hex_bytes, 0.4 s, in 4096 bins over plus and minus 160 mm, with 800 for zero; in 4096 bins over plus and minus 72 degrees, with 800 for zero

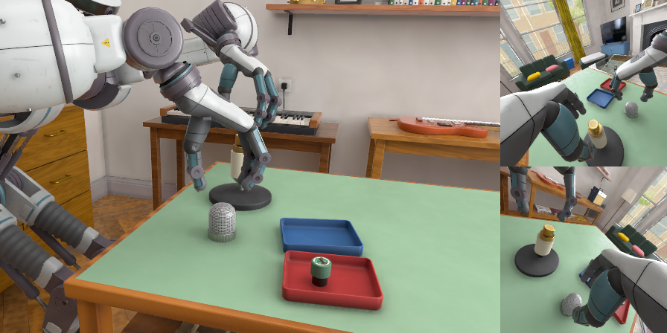R -39 215 636, 0 100 1, 95 -1 32, 58, tips 21 19 153, 30 97 154, 6 97 154. L -12 143 844, -7 96 -26, -86 8 51, 66, tips 21 -15 153, 30 -101 154, 6 -101 155. Camera 323, 1 29 96, 100 -3 0

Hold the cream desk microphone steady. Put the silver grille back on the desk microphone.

8017FE80580080080082D8008008008008008008008008006CE8AE81D893966720704800800800800800800800800800
